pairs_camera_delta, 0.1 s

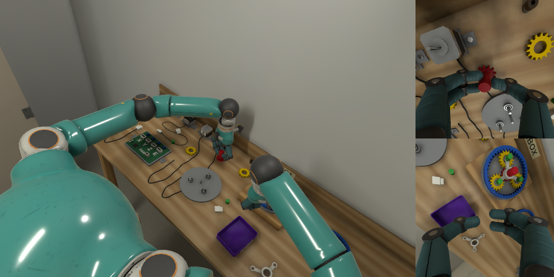R 164 197 749, 15 54 83, 96 -29 1, 14, tips 0 -16 129, 12 15 130, -12 15 130. L 56 66 1030, -7 72 69, 45 64 -62, 12, tips 0 17 129, 12 -11 131, -12 -12 131. Base. Camera 782, 9 -73 -68

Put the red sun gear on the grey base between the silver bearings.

R: position x=+0 y=+0 z=+0 thumb thumb_x=+0 thumb_y=+0 thumb_z=+0 index index_x=+0 index_y=+0 index_z=+0 middle middle_x=+0 middle_y=+0 middle_z=+0 | L: position x=-6 y=-14 z=-32 rotation rx=+2.6 ry=+4.0 rz=-4.7 grip=-12 thumb thumb_x=+0 thumb_y=-2 thumb_z=-2 index index_x=+0 index_y=+3 index_z=-1 middle middle_x=+0 middle_y=+4 middle_z=-2
